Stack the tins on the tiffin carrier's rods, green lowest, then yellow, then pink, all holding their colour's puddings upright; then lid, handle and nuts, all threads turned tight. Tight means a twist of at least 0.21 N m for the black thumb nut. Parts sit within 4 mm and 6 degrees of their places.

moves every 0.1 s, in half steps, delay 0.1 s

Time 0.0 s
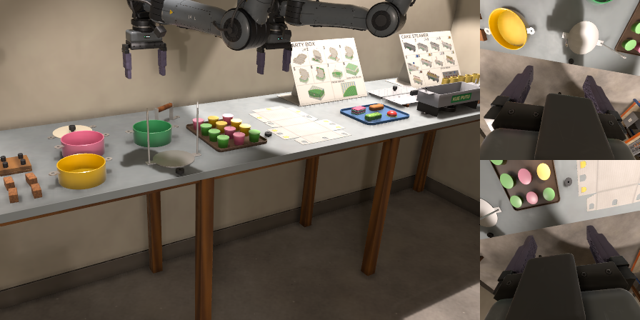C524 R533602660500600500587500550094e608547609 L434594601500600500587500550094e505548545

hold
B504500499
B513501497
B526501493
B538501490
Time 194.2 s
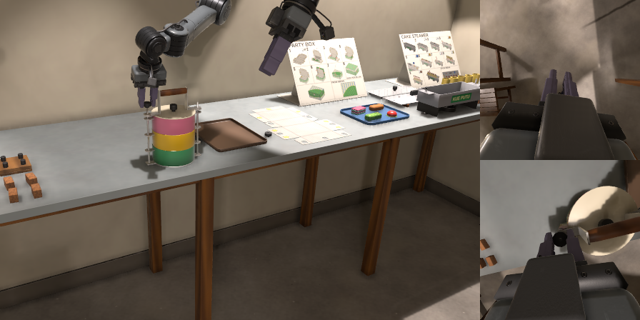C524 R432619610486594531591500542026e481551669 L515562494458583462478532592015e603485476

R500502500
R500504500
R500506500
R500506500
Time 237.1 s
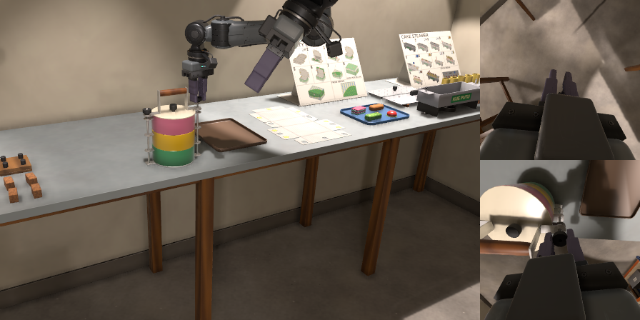C524 R471621630500600500571500571026e558556610 L507562462448583479512532594015e583485415

R500512500
R500510500
R500508500
hold
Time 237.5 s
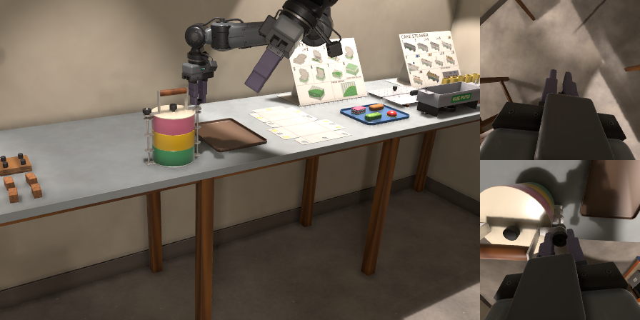C524 R471623630500600500571500571026e558556610 L507562462448583479512532594015e583485415

hold
hold
R500500500500452500500
R500500500500404500500
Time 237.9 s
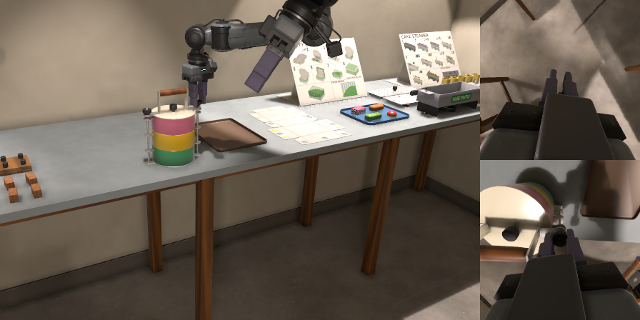C524 R471624630500600500567500574026e558556610 L507562462448583479512532594015e583485415

R499500502500390500500
R499500502500390500500
R500500500500390500500
R500500500500390500500
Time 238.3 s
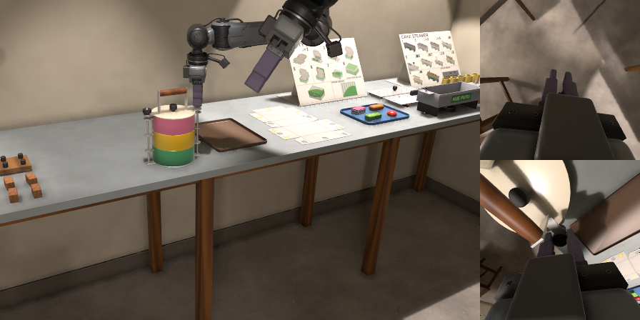C524 R471624630500600500489500599026e557556612 L507562462448583479512532594015e583485415

R498500499498390499500
R499500502498390499500
R499500502500388500500
R500500500500388500500e475500532
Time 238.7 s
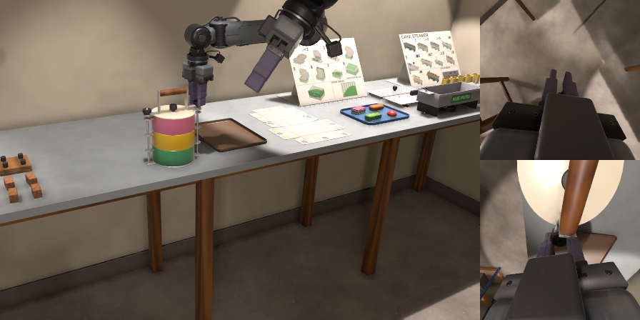C524 R470624631500600500418500557026e554556615 L507562462448583479512532594015e583485415

R500500500500390500500
R500500500498390499500e481498526
R500500500498388499500e488500512
R498500499500390500500e495500502
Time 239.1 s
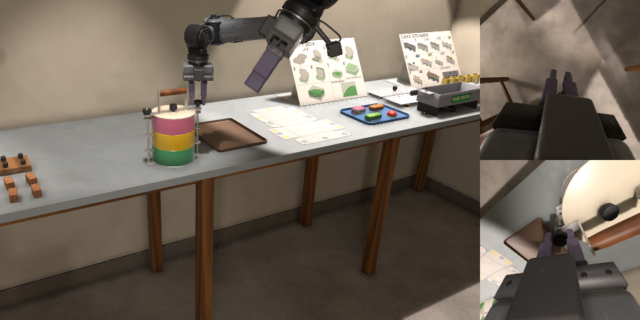C524 R470624631500600500403500475026e549556622 L507562462448583479512532594015e583485415

R500500500500390500500e502502496
R501500498500390500500e502500501
R500500500500388500500e501500503
R500500500500388500500e503500499
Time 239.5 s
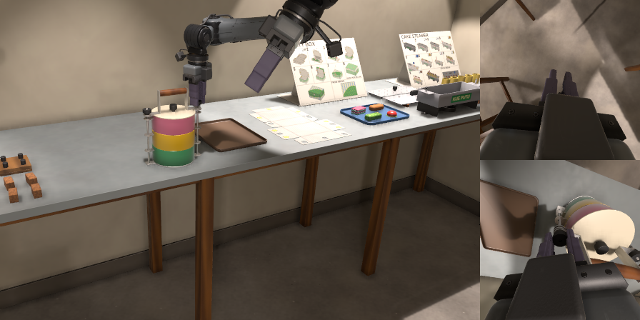C524 R470624630500600500456500410026e549556622 L507562462448583479512532594015e583485415

R501500498499388502500e500500504
R500500500499396502500e494498522
R500504500500436500500
R498506499
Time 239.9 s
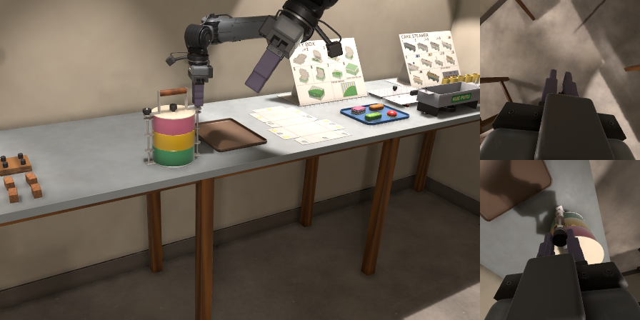C524 R470624630500600500532500405026e548555625 L507562463448583479512532594015e583485415

R500504500500498500500
hold
hold
R498500499500548500500
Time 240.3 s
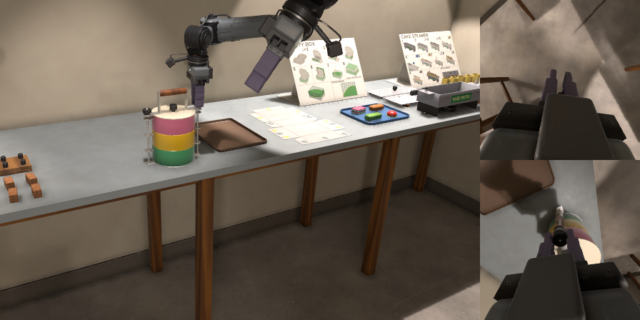C524 R470625630500600500536500407026e548555627 L507562462448583479512532594015e583485415

R498500499500598500500
R498500499500614500500
R500500500500616500500
R500500500500618500500
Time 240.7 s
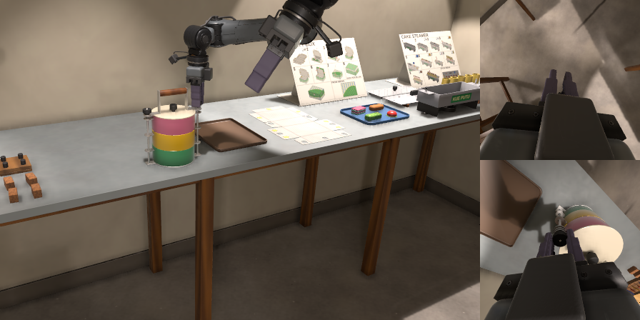C524 R470625630500600500468500405026e551556620 L507562462448583479512532594015e583485415

R498500499500616500500
R498500499500616500500
R498500499500616500500
R498500499500616500500
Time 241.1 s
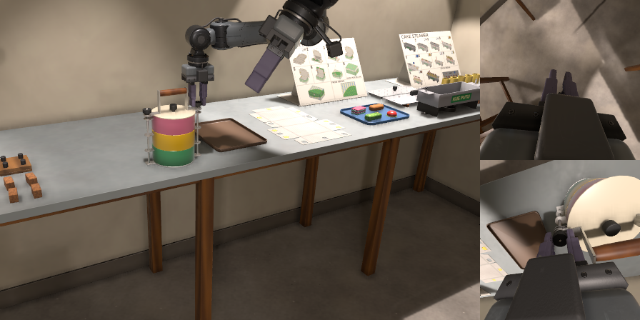C524 R470625630500600500406500465026e555556614 L507562462448583479512532594015e583485415

R498500499500616500500
R498500499500616500500
R498500499500616500500
R498500499498616499500
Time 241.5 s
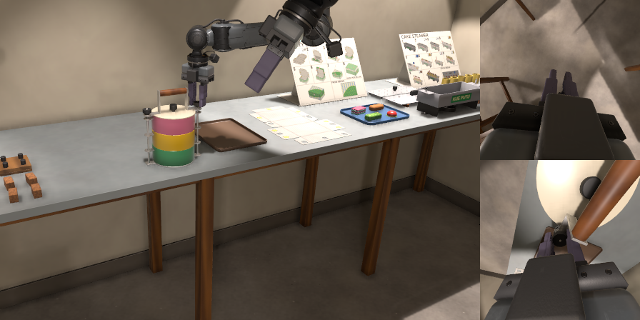C524 R470625630500600500414500550026e557556611 L507562462448583479512532594015e583485415

R498500499498616499500
R498500499500616500500
R498500499500616500500
R498500499500616500500
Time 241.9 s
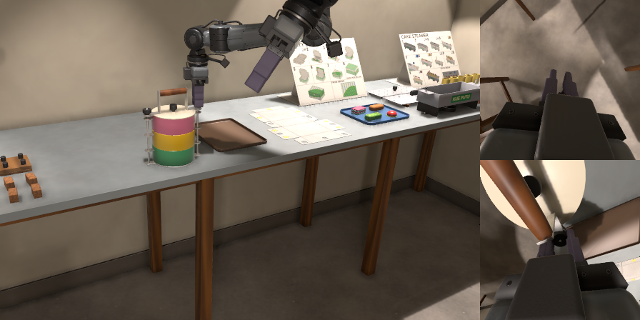C524 R470625630500600500484500599026e557556609 L507562462448583479512532594015e583485415

R498500499500616500500e476502486
R498500499499616502500
R498502499499616502500
R498502499500616500500
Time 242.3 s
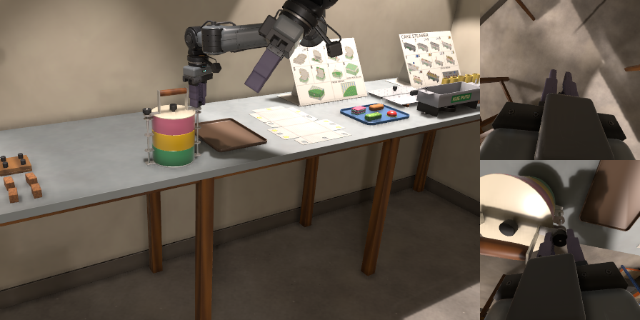C524 R470625630500600500567500575026e553556607 L507562462448583479512532594015e583485415

R498502499500614500500
R498502499499616502500
R498502499499616502500
R498502499500616500500e475496479
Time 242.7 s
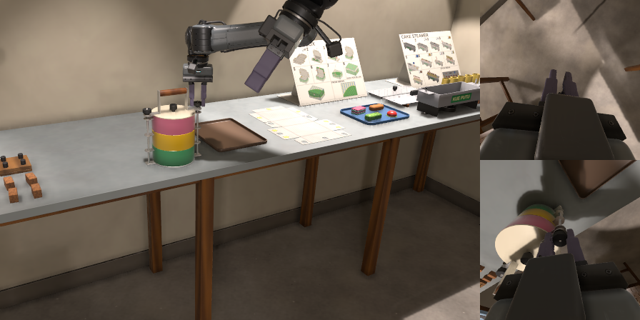C524 R470625630500600500600500496026e546556603 L507562462448583479512532594015e583485415

R500502500500616500500e496500494
R500502500499616502500e502500496
R500502500500616500500e498500495
R500502500500614500500e498498495
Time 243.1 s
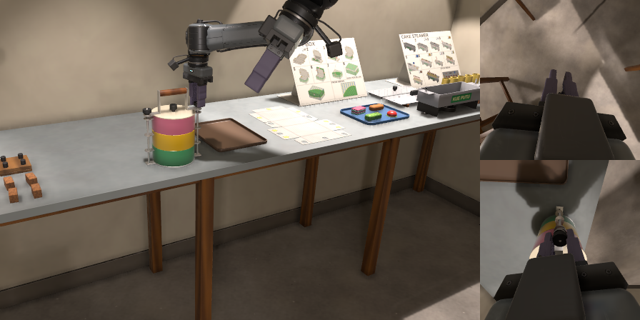C524 R470625630500600500560500420026e543555600 L507562463448583479512532594015e583485415

R500502500500614500500e502498496
R500502500500616500500e501500498
R500502500500616500500e497500496
R500502500500616500500e495500496
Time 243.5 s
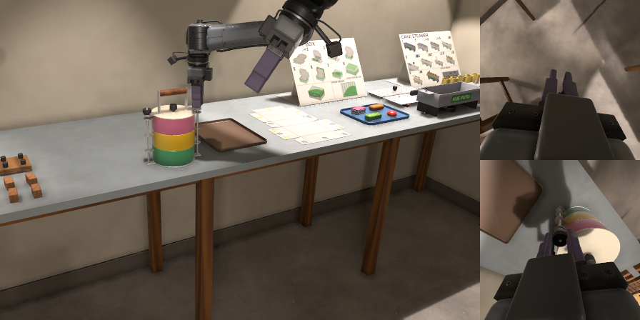C524 R470625630500600500476500403026e543555600 L507562462448583479512532594015e583485415

R500502500500606500500e486496484
R500502500500566500500
hold
hold
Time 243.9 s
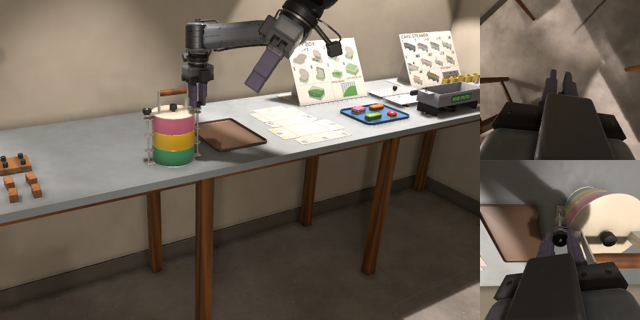C524 R470625630500600500424500436026e540555597 L507562462448583479512532594015e583485415

R500500500500500500500
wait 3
R500500500500498500510
R500500500500500500508
R500500500500500500500
hold
hold
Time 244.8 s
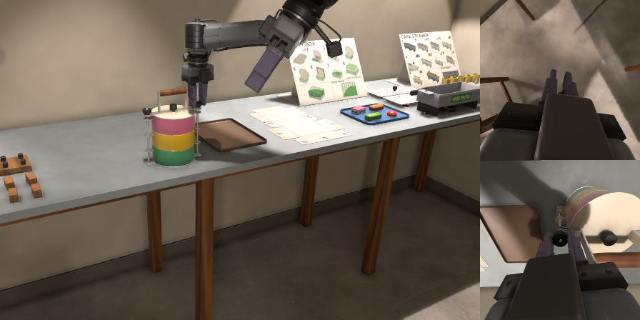C524 R470625630500600500423500436034e540555597 L507562462448583479512532594015e583485415

hold
R500500500500496500500
R500500500500460500500
R497500501500414500500
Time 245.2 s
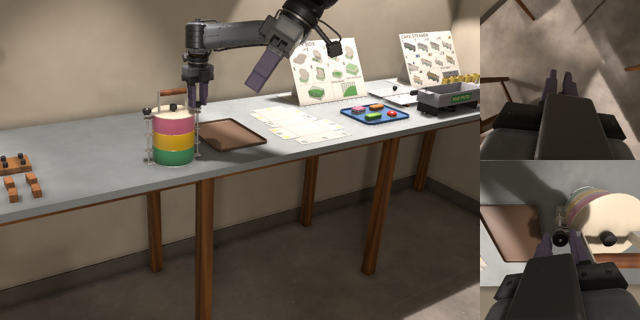C524 R470625630500600500427500432034e540555597 L507562462448583479512532594015e583485415

R501502503500390500500
R500500500500384500500
R500500500499384502500
R500500500499386502500
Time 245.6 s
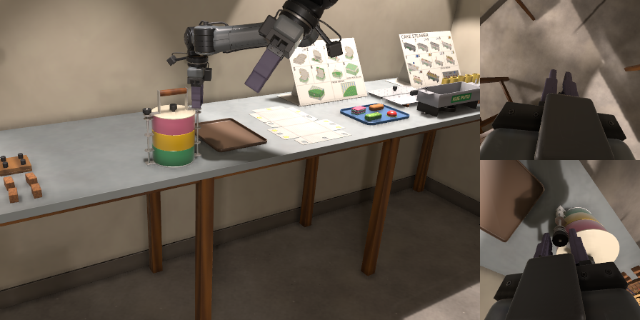C524 R470625630501600500502500400034e548556605 L507562462448583479512532594015e583485415

R501500498500386500500
R500498500499386502500
R499500502499386502500
R500500500500386500500
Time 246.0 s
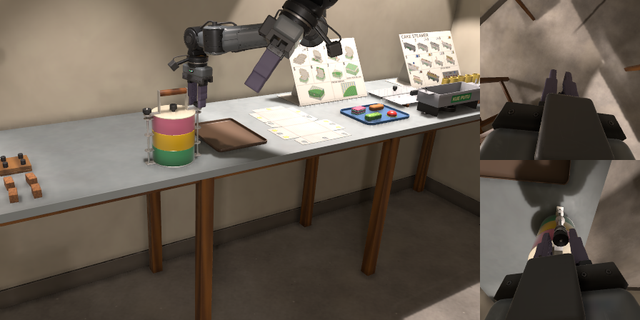C524 R470625631500600500579500438034e554556607 L507562462448583479512532594015e583485415

R498500499500386500500
R500500500498386499500
R502500501498386499500
R500500500499386502500
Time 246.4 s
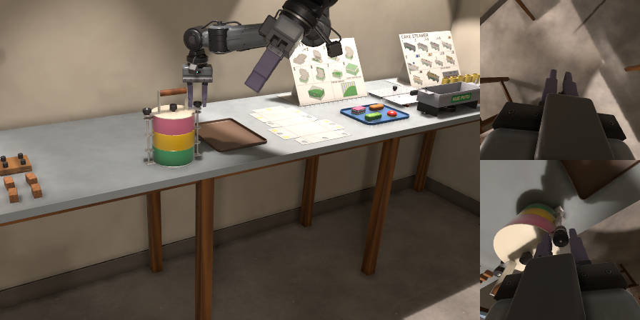C524 R470625630501600500598499521034e557556609 L507562462448583479512532594015e583485415

R498500499499386502500
R498500499500384500500
R500500500500386500500
R502500501500386500500e488502516
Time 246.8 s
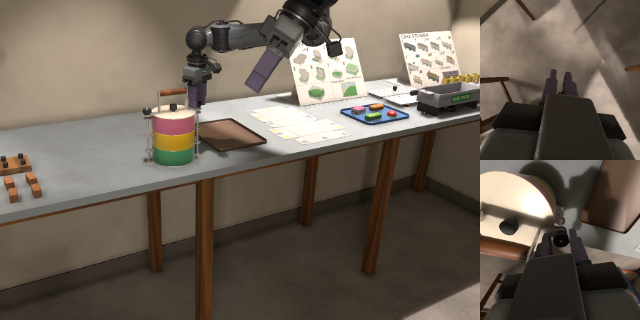C524 R470625630500600500545500589034e557556611 L507562462448583479512532594015e583485415

R500500500498386499500
R497500501498386499500
R498500499500386500500
R500500500500384500500
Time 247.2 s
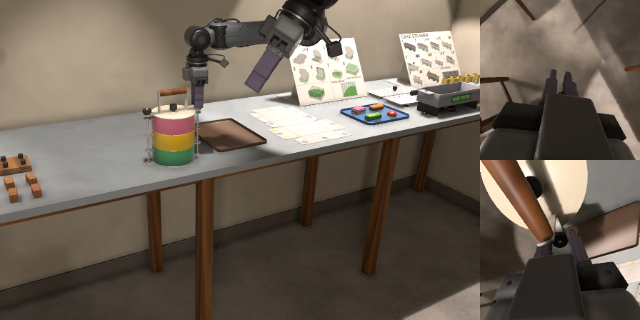C524 R470625630500600500459500591034e554556615 L507562462448583479512532594015e583485415

R502500501500386500500
R500500500500386500500e475494546
R500500500498386499500e476494544
R500500500498386499500e486496524
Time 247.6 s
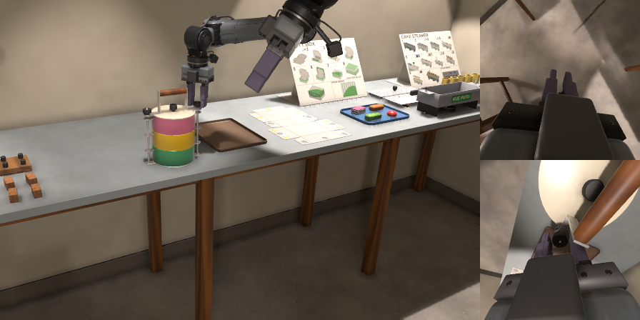C524 R470625631500600500403500526034e550556624 L507562462448583479512532594015e583485415

R501502498500386500500e496500505
R501502498500384500500e500502496
R500500500500386500500e501500494
R498498499500386500500e499498502
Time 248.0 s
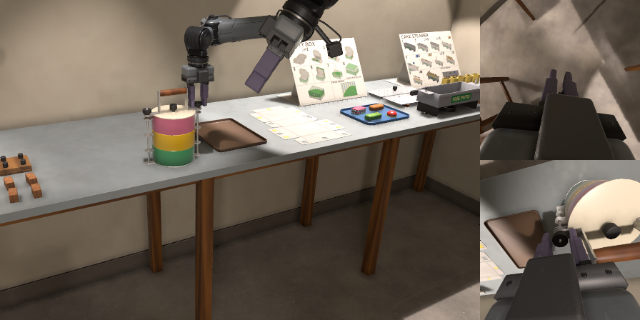C524 R470625630500600500419500442034e548555627 L507562462448583479512532594015e583485415

R500500500500384500500e498498504
R499500502500384500500e500500500
R500500500500386500500e500500500
R500500500500388500466e495496524
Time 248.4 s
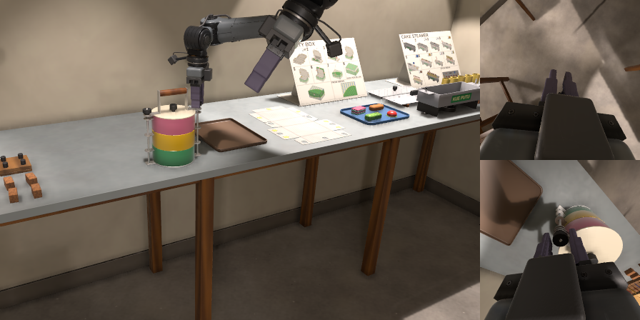C524 R470625631500600500493500400034e548555627 L507562462448583479512532594015e583485415

R500500500500424500500
R501498503500472500500
R501500498
R500500500500500500500
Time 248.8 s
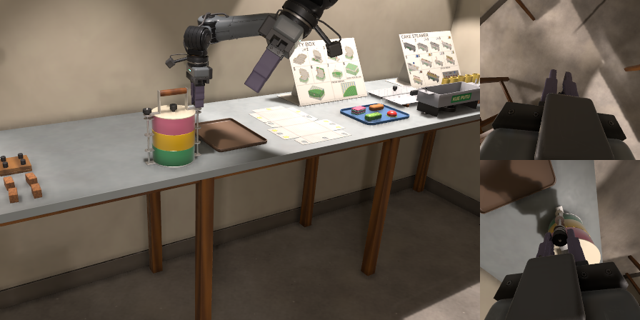C524 R470625630500600500537500407027e547554631 L507562462448583479512532594015e583485415

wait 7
R501500498
hold
hold
R501500498500550500500
R501500498500598500500e520512441
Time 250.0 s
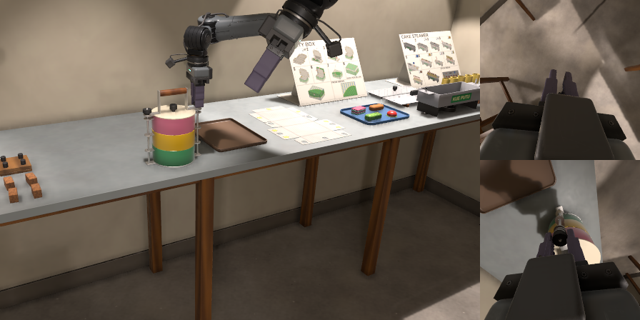C524 R470625630500600500538500407027e547554631 L507562463448583479512532594015e583485415

R501502498500614500500
R501502498500614500500
R501502498500614500500
R502502496500616500500
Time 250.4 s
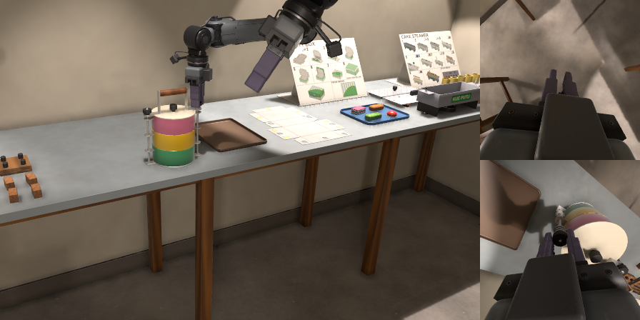C524 R470625631500600500460500409027e551556620 L507562463448583479512532594015e583485415

R502502496500616500500
R502502496500616500500
R500502496500616500500
R500502496500616500500
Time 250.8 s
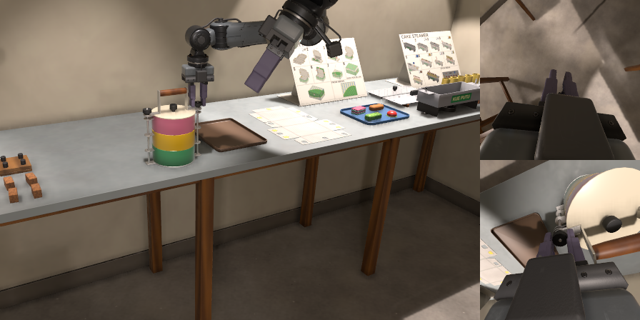C524 R470625631500600500404500473027e555556614 L507562463448583479512532594015e583485415

R500502496498614499500
R500502496497614501500
R499502497500616500500
R499502497500616500500
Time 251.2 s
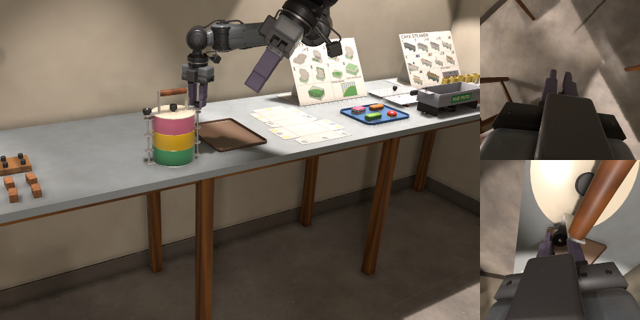C524 R471625631500600500418500557027e557556611 L507562463448583479512532594015e583485415

R499502497500616500500
R497502496499614502500
R497502496499614502500
R499502497500616500500
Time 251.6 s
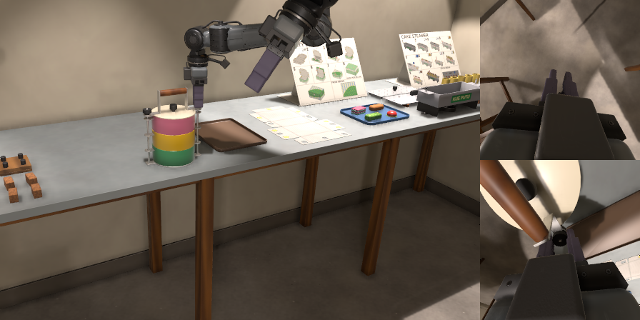C524 R471625631500600500492500600027e557556609 L507562463448583479512532594015e583485415

R498502499500616500500
R498502499500616500500e470502483
R498502499500616500500
R498502499500614500500
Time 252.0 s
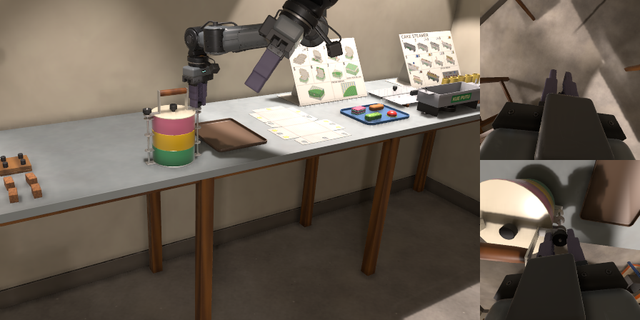C524 R471625630500600500572500570027e553556607 L507562462448583479512532594015e583485415

R498502499500616500500
R498502499500616500500
R500502500500616500500
R500502500500616500500e476496475
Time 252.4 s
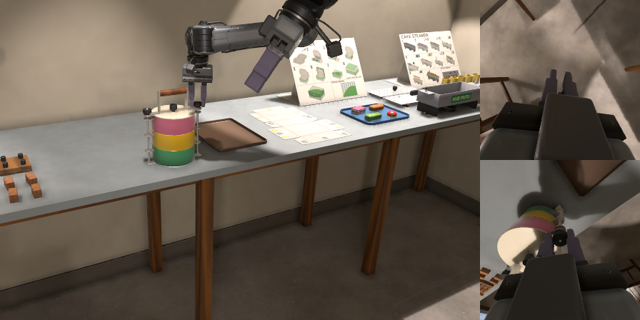C524 R470625630500600500599500489027e545556602 L507562462448583479512532594015e583485415

R500502500500616500500e498498495
R501502498500614500500e500500496
R501502498500614500500e498500495
R501502498500616500500e501500498
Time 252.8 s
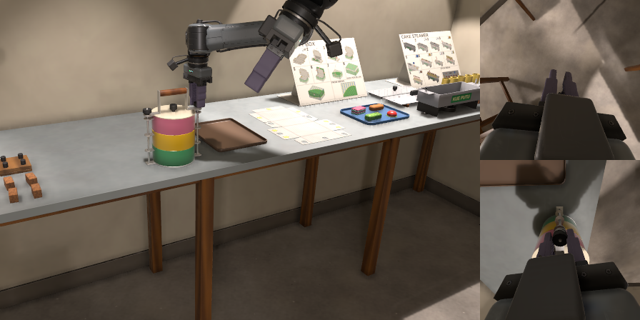C524 R470625630500600500555500417027e542555599 L507562463448583479512532594015e583485415

R501502498500616500500e500500496
R501502498500616500500e500500496
R501502498500616500500e498498495
R501502498500606500500e492498489
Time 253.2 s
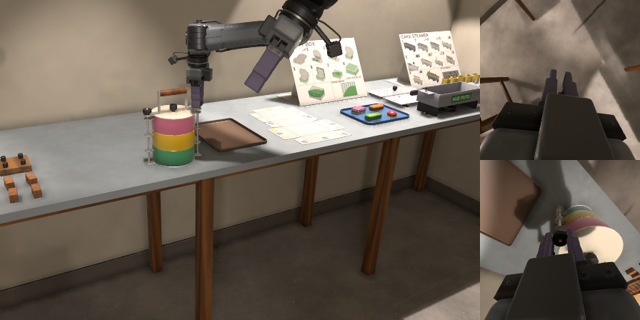C524 R470625631500600500470500404027e542555599 L507562463448583479512532594015e583485415

R502502496500566500500
R502502496500524500500
hold
hold
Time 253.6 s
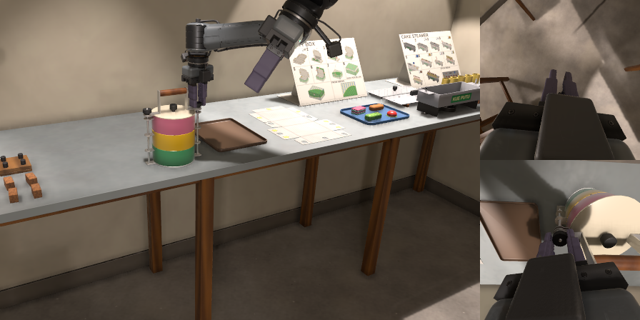C524 R470625631500600500427500432027e540555597 L507562463448583479512532594015e583485415

R502502496500498500510
R502502496500498500507
hold
hold
hold
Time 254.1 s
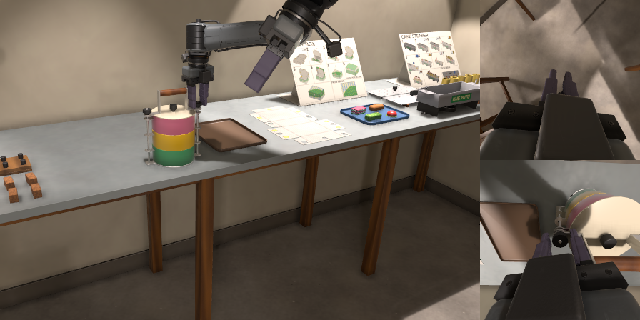C524 R471626630500600500427500432036e541555597 L507562462448583479512532594015e583485415

R499500502500500500500
R499500502500474500500
R497500501500426500500e533506534
R499500502500396500500
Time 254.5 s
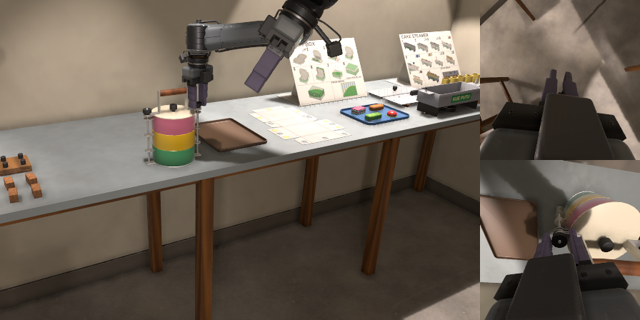C524 R470626630500600500439500421034e541555598 L507562462448583479512532594015e583485415

R502498501500386500500
R501498498499386502500
R500500500499386502500
R500500500500386500500
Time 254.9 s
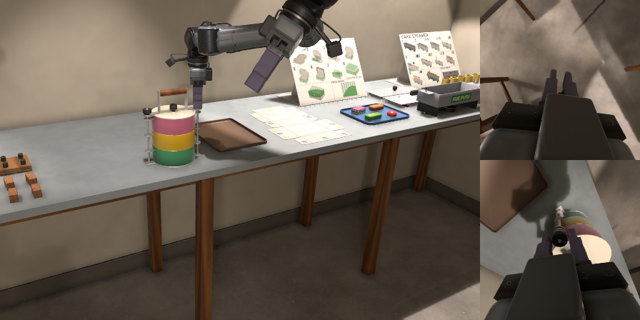C524 R471626630500600500521500402034e550556605 L507562462448583479512532594015e583485415

R499500502499386502500
R500500500499386502500
R501500498500386500500
R500500500500388500500
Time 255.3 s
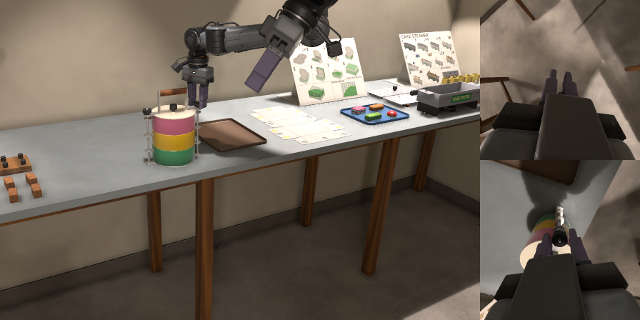C524 R471626630500600500589500455034e555556608 L507562462448583479512532594015e583485415

R499500502499388502500
R500500500497386501500
R500500500500386500500
R498500499500386500500
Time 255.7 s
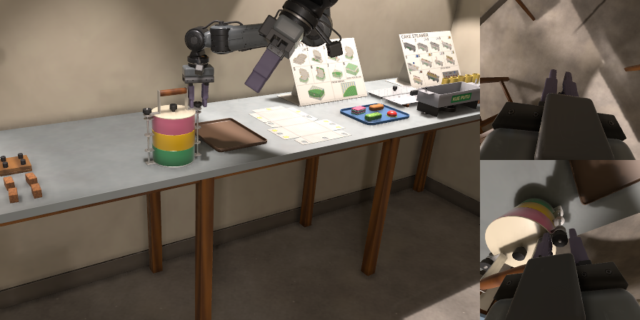C524 R471626630500600500592500539034e557556609 L507562462448583479512532594015e583485415

R500500500500388500500
R498498499500388500500
R500500500500386500500
R500500500498386499500e484502519
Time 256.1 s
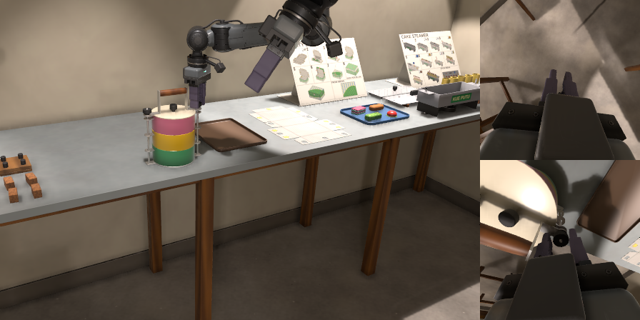C524 R470625630500600500528500596034e557556612 L507562462448583479512532594015e583485415

R500500500498388499500
R499500502500386500500
R500502500500386500500
R500500500500386500500
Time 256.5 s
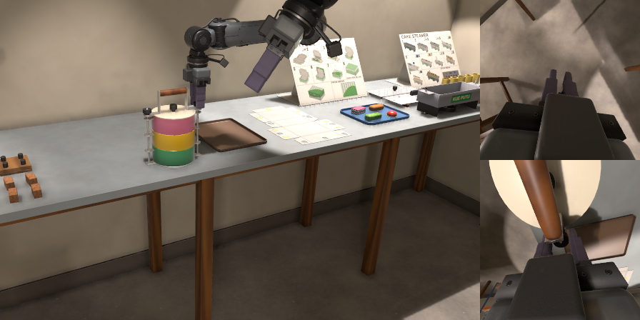C524 R470626630500600500444500583034e554556617 L507562462448583479512532594015e583485415

R498498499500388500500
R500500500498388499500
R500502500498386499500e476492555
R500500500500386500500
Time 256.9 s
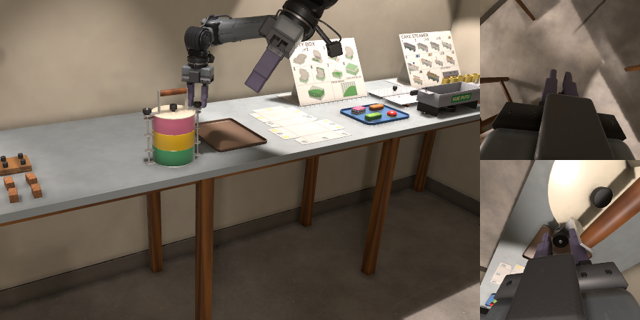C524 R470626630500600500400500510034e549555627 L507562462448583479512532594015e583485415

R502500501500388500500
R500500500500388500500e478474574
R500500500500386500500
R499500497498386499500e476468564
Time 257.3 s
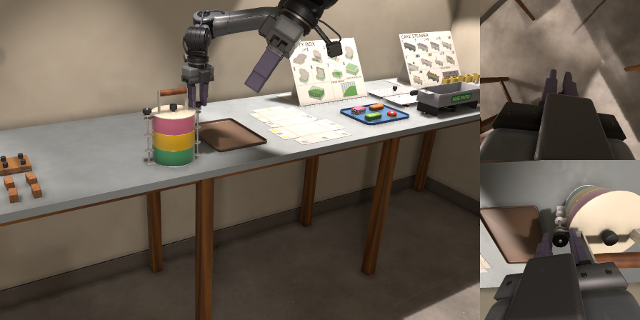C524 R470626630500600500429500430034e545550643 L507562463448583479512531594015e583485415

R499500502498386499500
R500500500500386500500e476468553
R500500500500388500500
R499500497498414499466
